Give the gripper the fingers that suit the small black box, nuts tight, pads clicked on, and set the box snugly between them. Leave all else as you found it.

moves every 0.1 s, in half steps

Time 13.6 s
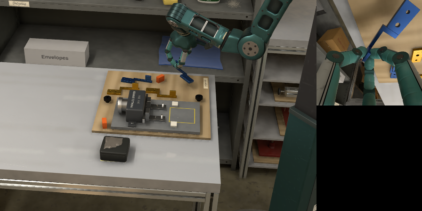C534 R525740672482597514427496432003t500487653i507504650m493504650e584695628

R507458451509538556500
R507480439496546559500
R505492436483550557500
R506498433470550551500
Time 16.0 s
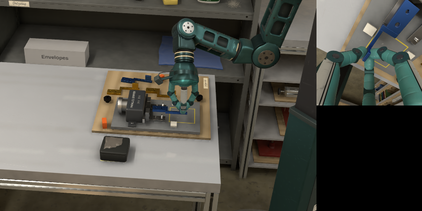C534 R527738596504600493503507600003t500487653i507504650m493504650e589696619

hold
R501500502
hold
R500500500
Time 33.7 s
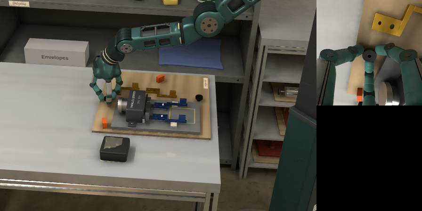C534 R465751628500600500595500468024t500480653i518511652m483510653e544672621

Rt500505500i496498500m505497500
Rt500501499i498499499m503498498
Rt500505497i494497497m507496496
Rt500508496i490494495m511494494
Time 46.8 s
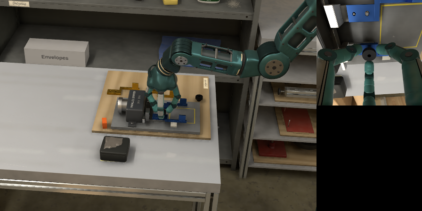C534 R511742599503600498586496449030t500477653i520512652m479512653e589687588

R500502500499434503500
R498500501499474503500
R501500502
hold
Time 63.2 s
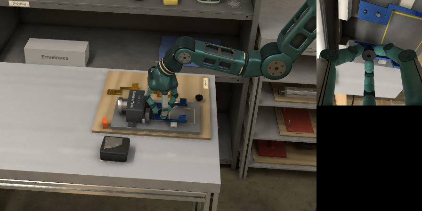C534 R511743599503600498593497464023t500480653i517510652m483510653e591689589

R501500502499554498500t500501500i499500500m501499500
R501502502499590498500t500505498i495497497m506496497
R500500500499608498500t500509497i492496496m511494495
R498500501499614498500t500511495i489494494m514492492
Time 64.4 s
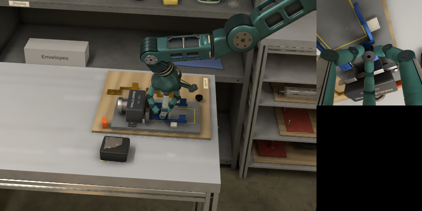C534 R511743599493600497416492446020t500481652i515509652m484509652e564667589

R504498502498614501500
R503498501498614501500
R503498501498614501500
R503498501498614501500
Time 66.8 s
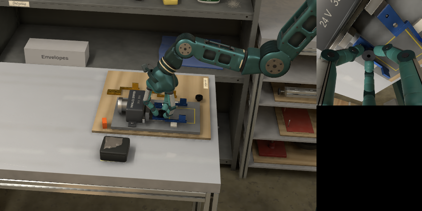C534 R511743599504600500599496513021t500480653i516509652m484509653e591688592

R502498499500458500500t500499500i501500500m499500500
R502498499500418500500t500499500i501501500m499501500
R500498500501390497500t500498499i501501499m498501499
R498498501501382497500t500499499
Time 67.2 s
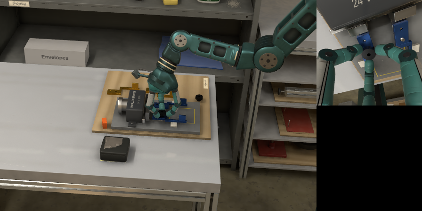C534 R511743599504600503579495561025t500478653i518510652m483510653e587686595

R498498501502382499500i501500499
R500500500502380499500
R500500500502380499500t500501500
R500498500502382499500
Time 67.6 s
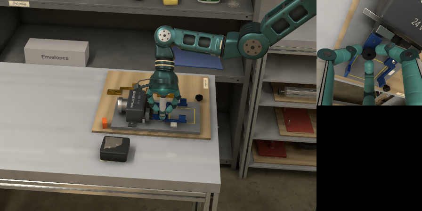C534 R511743599501600507504493600027t500477652i519511652m482511652e576677598

R500498500502382499500
R499498498501380502500
R500498500501380502500
R502498499503382501500
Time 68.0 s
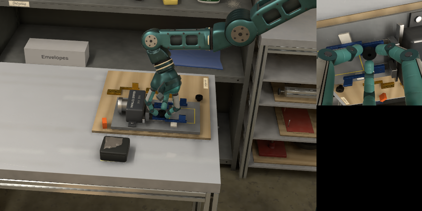C534 R511743599493600506427491568027t500478652i519511652m481511652e565666597

R502498499502382499500
R502500499500380500500
R498500501500380500500
R500500500502380499500
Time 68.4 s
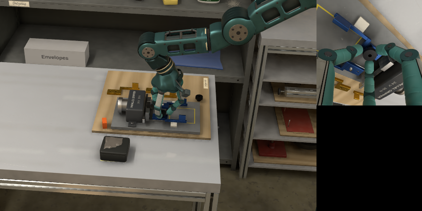C534 R511743599491600499401491488027t500478652i519511652m481511652e561663592

R498498501502382499500
R500500500502382499500m499501500
R499500498503380498500
R500502500504380500500t500499500i500500501
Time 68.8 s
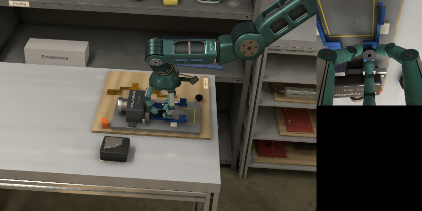C534 R511742599496600493446492416028t500478652i519511652m481511652e569672587

R500502500504382500500i501500501
R502500499504382500500
R501500497503380501500
R502502499502380503500
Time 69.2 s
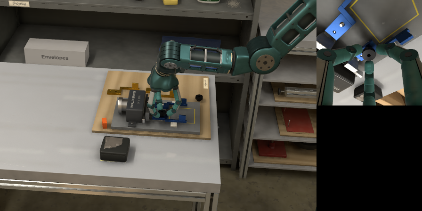C534 R511743599502600495539495408029t500477652i519511652m480511652e581682586

R501502502502406503500
R501500502501454502500
hold
hold
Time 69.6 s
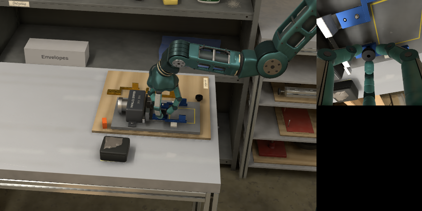C534 R511742599503600497566496425029t500477652i519511652m480511652e587686587

hold
hold
R500500500t500504500i496498500m503498500
R500500500500504500500
R500500500500508500500i496497500m503498501
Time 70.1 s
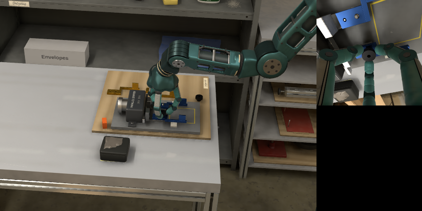C534 R511743599502600496565496424024t500480652i517510653m482510652e587686587

R500500500500520500500t500499500i495497500m499500500
R500500500499556498500t500501500i497499499m502499499
R500500500497592499500t500505498i494496496m507496496
R500500500497612499500t500508497i491495494m510494495
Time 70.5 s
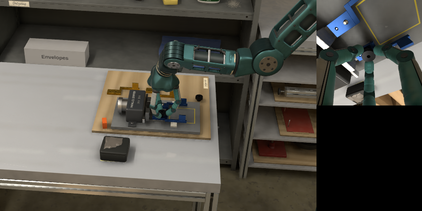C534 R511743599502600495541495409023t500479652i515509653m482511653e582683586

R500500500497616499500t500508497i490494495m511494495
R498498501497618499500t500508496i490494494m512493494
R498498501497618499500t500509496i489494494m512493494
R500498500498616501500
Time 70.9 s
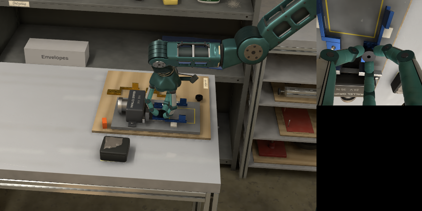C534 R511743599495600493451492413021t500481652i515509652m483510652e570673587

R501498502498616501500
R499498503497616499500
R501498502497616499500
R501498502500618500500
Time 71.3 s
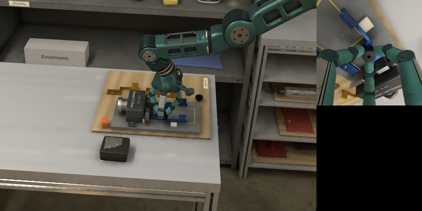C534 R511743598491600499403491479021t500481652i515509652m483510652e562663591

R501498502499618498500
R501498502497616495500
R500498504494616494500
R500498504490618492500
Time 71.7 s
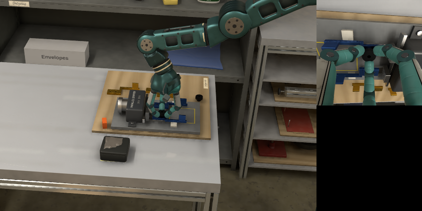C534 R511743598494600505413493549021t500481652i515509652m483510652e560660597

R502498503488610491500
R504496502490572495500
hold
hold
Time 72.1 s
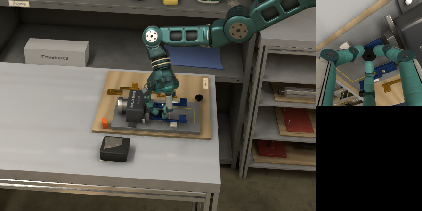C534 R511743599501600500459500591021t500481652i516509652m484509652e565666601

hold
R504498502500508500500t500516492i479488487m520489488
R504498502500520500500t500526485i468482476m532483477
R504498502500538500500t500529482i465480471m535481473
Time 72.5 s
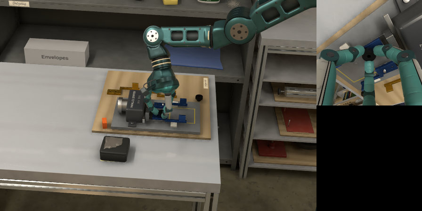C534 R511743599501600500465500594019t500482652i515509652m484509651e566667601

R504498502500552500500i465480471m534481473
R503498501500560500500m534482473
R504496500498560501500m534482473
R504496500498546501500m534482473
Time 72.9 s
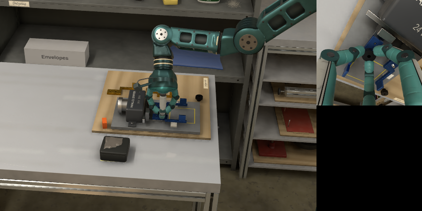C534 R511743599501600500504500600019t500482651i515509652m485509651e574675601

R503496501500532500500m534482473
R504496500500524500500m534482473
R504496500500522500500m534482473
R504496500498522501500m534482473
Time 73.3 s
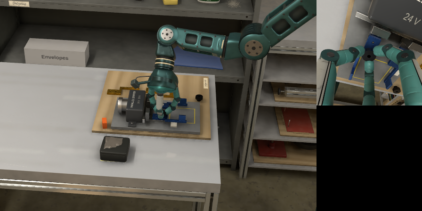C534 R511743599501600500522500597019t500482651i515509652m484509651e578679600

R503498501500496500500m534482473
Rm535482473
Rm534482473
Ri466480472m534482473
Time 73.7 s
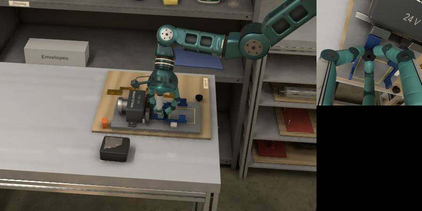C534 R511743599501600500520500598019t500482651i515508651m485509651e577678600

Rm535482473
Rm535482473
R503496501499508503500t500529482m535483473
R504494502499520503500m535483473
R504494502499538503500m535483473
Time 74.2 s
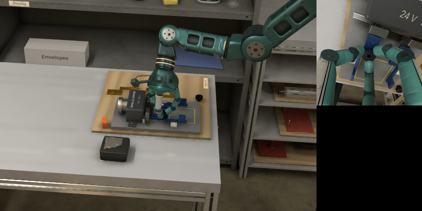C534 R511743599500600500529500596019t500482651i515508651m484509651e579680600

R503494501500548500500m535483473
R504494500500542500500m535483473
R504494500498528501500t501530481i467481473m535483473
R503494501501522502500m535483473
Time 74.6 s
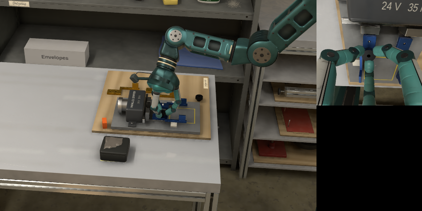C534 R511743599500600499552500585018t500482651i514508651m485509651e584683598

R503494501501522502500t501529481i466480472m534483473
R503494501500520500500t501529481m534483473
R503494501498524501500t501529481m535483473
R503496501501538502500t501529481m534483473
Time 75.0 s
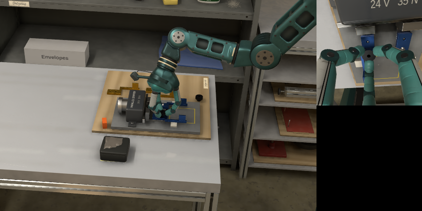C534 R511743599500600500565500576018t500482651i514508651m485509651e586685597

R503494501501546502500t501529481m535483473
R503498501500496500500t501529481m535483473
Rt501529481m535483473
R503498501t501529481m534484473
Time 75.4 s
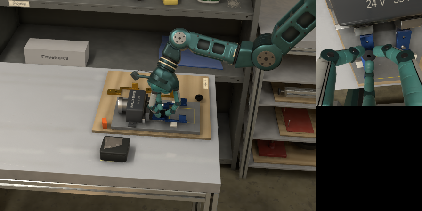C534 R511743599500600500567500574018t500482651i514508651m485509651e587685597

Rt501529481m535484473
Rt501529481m535484473
Rt501525485i470482478m530485479
Rt500511495i486492493m514494493
Rt500499500i499500500m500500501
Rt500499500i501500500m499500500
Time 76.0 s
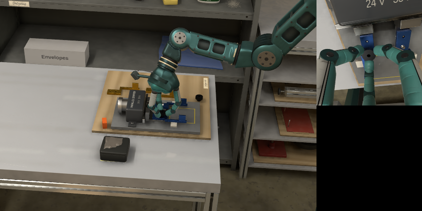C534 R511743599500600500567500574022t500480652i516509652m484509652e587685597

Rt500499499i501501499m499501499
Rt500499499i501501499m498501499
hold
hold
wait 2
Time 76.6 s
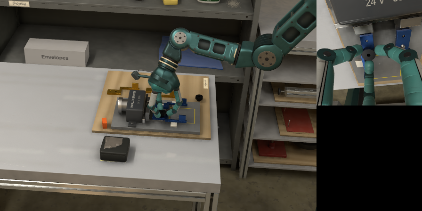C534 R511743599500600500567500574026t500478651i518510652m482511651e587686597

hold
hold
R497498499
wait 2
Rt500501500
hold
R500498500t500499500i501501500m499501500
R500486500
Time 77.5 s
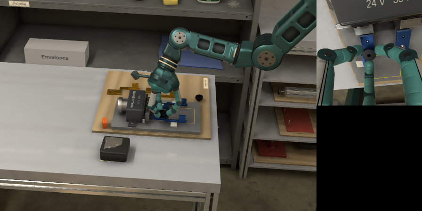C534 R511743599500600500567500574026t500479651i518510652m481511651e587685597

R501468502500498500500i503501500m498501500
R508456509500478500500t500498501i503502501m498501501
R516452518500450500500t500498501i503502501m498501501
R523462526500426504500t500497501m498501501
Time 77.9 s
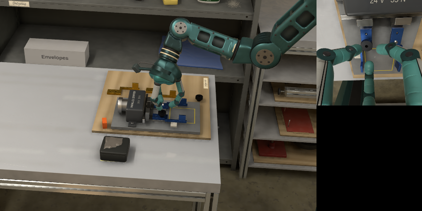C534 R512734601500600500554500584031t500476652i521512652m479512652e585684598

R529476532504410510500
R531490531512408523500
R531496528519414538500
R534500524529422548500
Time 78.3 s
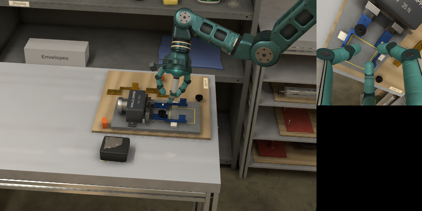C534 R518731607481598504493495600034t500474652i522512653m478513652e589686601

R532500522538428554500
R532502525547428546500
R530504526554428535500
R527502528562428521500
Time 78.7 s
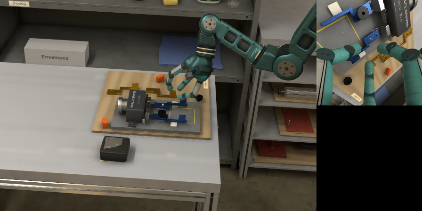C534 R523731612448585513456461581034t500474652i522512653m478513652e606694596

R528502530566428509500
R528502530568430496500
R529502532568432484500
R528502530564432475500
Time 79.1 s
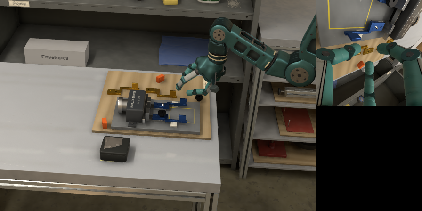C534 R530731620437575520427434516034t500474652i522512653m478513652e613696592

R526502531557434467500
R523506530546440460500
R520508528536442455500
R518512526525446452500
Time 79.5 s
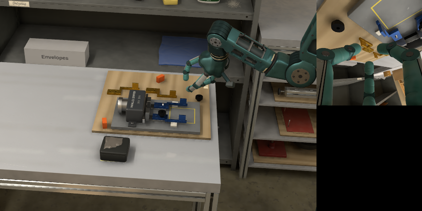C534 R536732626449584520418460460034t500474652i522512653m478513652e612696591

R517514525515450451500
R516518523506456452500
R515522521499460453500
R515528521492464456500
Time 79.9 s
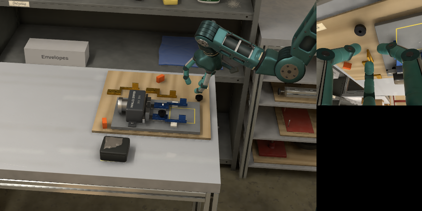C534 R540737631475596512428490432034t500474652i522512653m478513652e604693594

R515532521489468460500
R513530520490472469500
R511526514490478476500
R508516509493486485500
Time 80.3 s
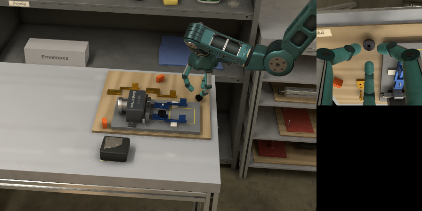C534 R544743634498600501442500418034t500474652i522512653m478513652e597690598

hold
R500502500
hold
hold
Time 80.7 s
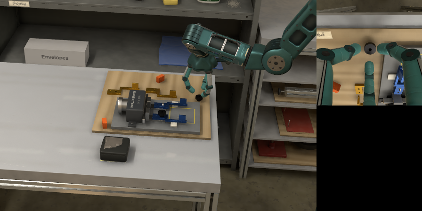C534 R544744635501600500444500417034t500474652i522512653m478513652e596690598

R499510498
R498522497
R500530496501500502500
R499530498
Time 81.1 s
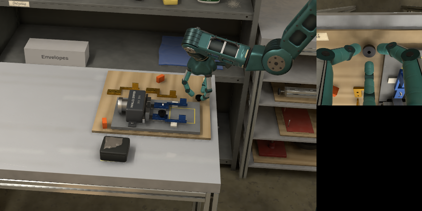C534 R544748634500600500445500417034t500474652i522512653m478513652e596690598

R502520499
R500506500
hold
hold
Rt500504500i496498500m504498500
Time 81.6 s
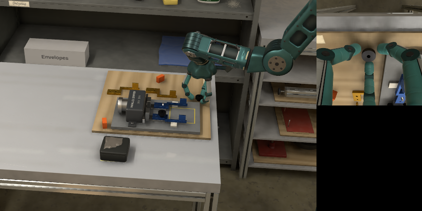C534 R544750634500600501445500417034t500474652i522512653m478513652e597690598

Ri495497500
Rt500504500m504498500
Rt500504500i495497500m504498500
Rt500504500i495497500m504498500
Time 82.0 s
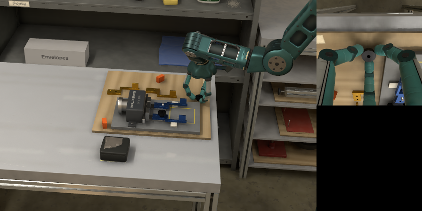C534 R544750634500600501444500417023t500479652i516509653m483510653e597690598

Rt500499500i498499500m504497500
Rt500502499i496498498m504498498
Rt500506497i492495495m508496496
Rt500510496i488493493m511494494
